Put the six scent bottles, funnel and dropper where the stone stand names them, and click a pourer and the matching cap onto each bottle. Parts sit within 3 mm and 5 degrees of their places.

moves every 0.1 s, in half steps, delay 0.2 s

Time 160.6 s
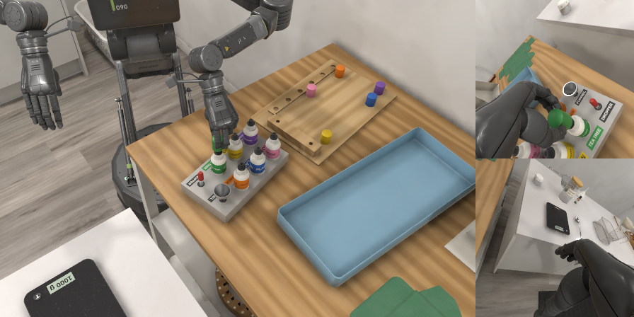C550 R389693451501600500520500402096t515488623i521606624m504606625r487607622l472604602e314649512 L488727454500600500462500592026t516474625i524433625m507432625r490457556l478458551e531678538

L500518500
L502516502
L500518504
L502522502
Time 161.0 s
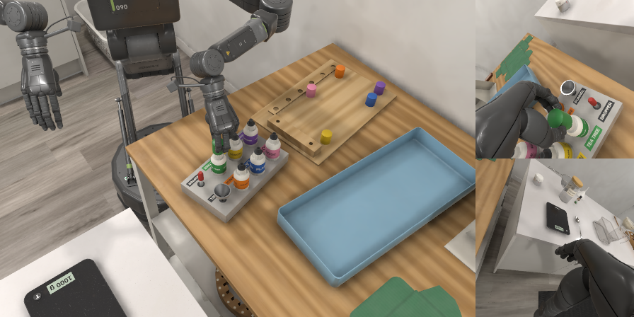C550 R389693451501600500520500402096t515488623i521606624m504606625r487607622l472604602e314649512 L488731454499600501462498592026t516474625i524433625m507432625r490457556l478458551e530679538

L500524502
L500518502
hold
hold
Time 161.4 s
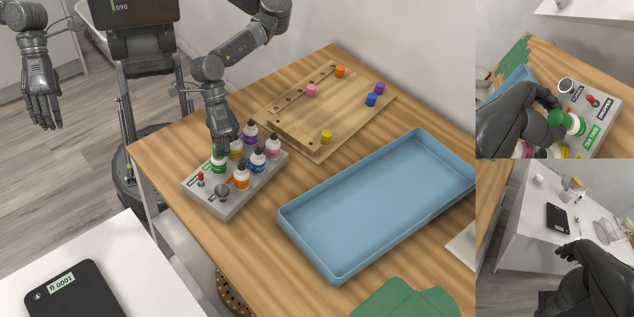C550 R389693451501600500520500402096t515488623i521606624m504606625r487607622l472604602e314649512 L489735454499600502462498592026t516474625i524433625m507432625r490457556l478458551e530682538

L502508502t501486496i499506498m499507498r500500501l501501501
L502518502t502472490i498513496m499513495r500501502
L502528502t505459481i497520493m499520492e498508500
L502538502t505456478i497521492m499521490r499500500e496510498
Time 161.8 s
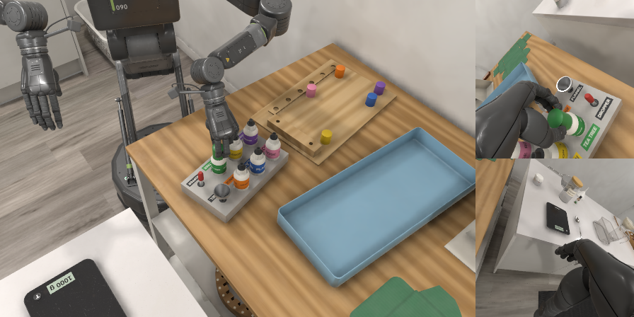C550 R389693451501600500520500402096t515488623i521606624m504606625r487607622l472604602e314649512 L488736454499600501462498592025t516474624i524434625m506433625r490457556l478458551e530682538

L502542502m499521491
L504544504504500500500r500499499l500500499
L506542504
L506542502
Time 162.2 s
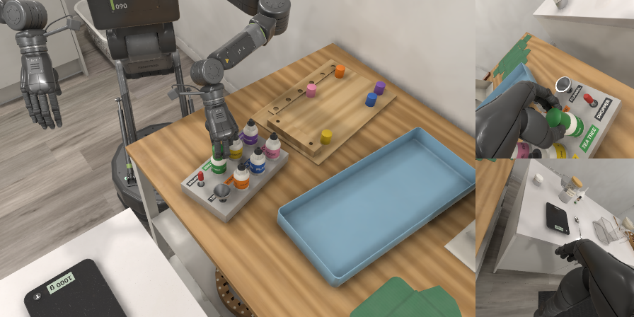C550 R389692452501600500520500402096t515488623i521606624m504606625r487607622l472604602e314649512 L488737454499600500462500592022t515472624i524436624m505433624r489457557l478459552e530683538

hold
hold
hold
L506522504
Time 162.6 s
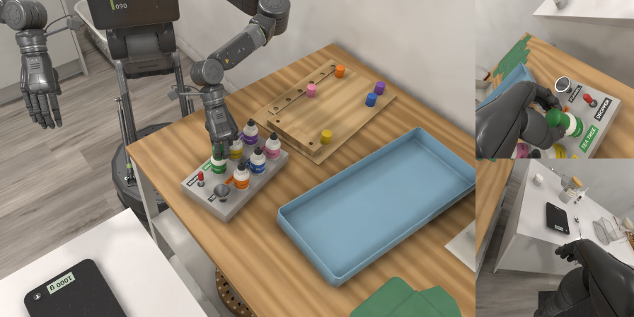C550 R389692452501600500520500402096t515488623i521606624m504606625r487607622l472604602e314649512 L488738454499600499462500592022t515473624i524437624m504434623r490457556l478459551e530683538

L506506506t504466486i497514496m501515495
L506500504t501488497i499505499m500506499
L504496502t500501500i500500499m499500500
Li500499500m499499500
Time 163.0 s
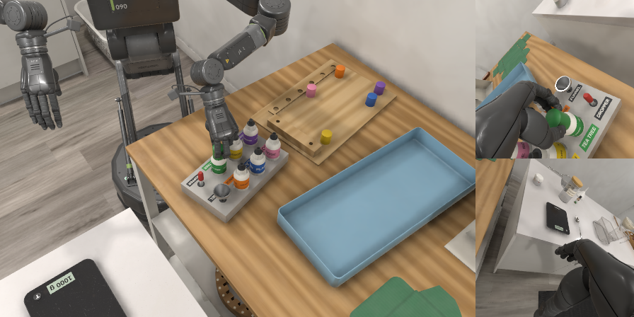C550 R389693451501600500520500402096t515488623i521606624m504606625r487607622l472604602e314649512 L488737454499600501462499592022t515473624i524437624m505434624r490457556l478459551e530683538

L500492504t500498500i500501500m500501500
L500472504t500498500i500501500m501500500
L506448504t500501500i500497500m500497500
L531432514t500509499i500488500m501489500r500502503l500500502
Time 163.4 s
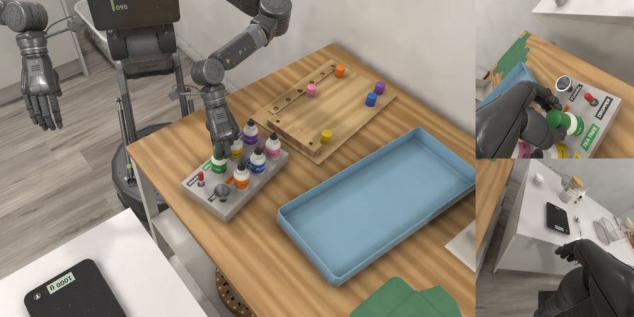C550 R389693451501600500520500402096t515488623i521606624m504606625r487607622l472604602e314649512 L488737454499600502462498592026t515476624i525436624m504433624r490457556l478459551e530682538

L560436528500498500500t500510499i499486500m501487500r500501504l500501503e539468541
L589458540500494500500t500507500i499492501m502492501r500502506l501502506e552478560
L601482545500492500500t500501500m501499501e553488568
L607502548500488500500m501503501r500500503l500500503e549500570
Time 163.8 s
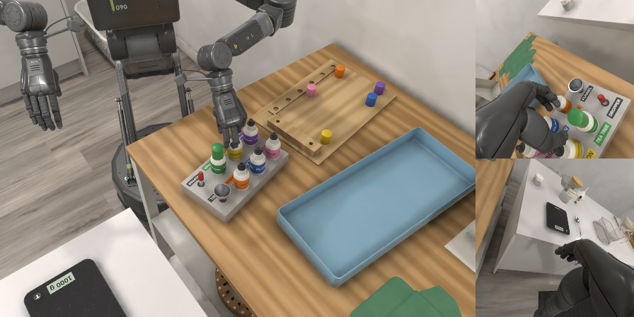C550 R389693451501600500520500402096t515488623i521606624m504606625r487607622l472604602e314649512 L496725457499600502461498592046t515484624i524424624m505422624r490458560l478459553e534678541

L607510546500486500500t500498500r500500502l500500502e543500569
L607514546500484500500r500500502l500500502
L605518547500484500500
L603520547500482498500r500500502
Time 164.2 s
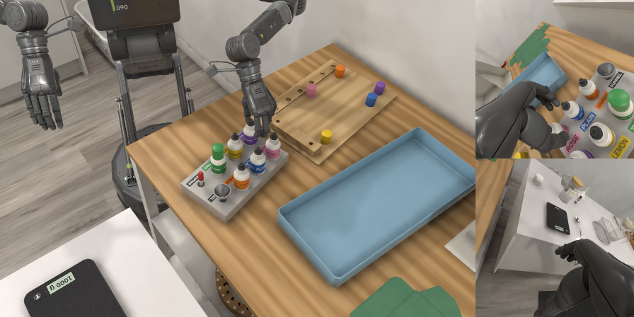C550 R390693451501600500520500402096t515488623i521606624m504606625r487607622l472604602e314649512 L516726465499600501453498588044t515483624i524424625m506423625r490459564l478461558e544676555

L605522547498482498500r500501501
L605522545498482498500r500501501
L603522545498482500500
L601522545500484500500e514498553
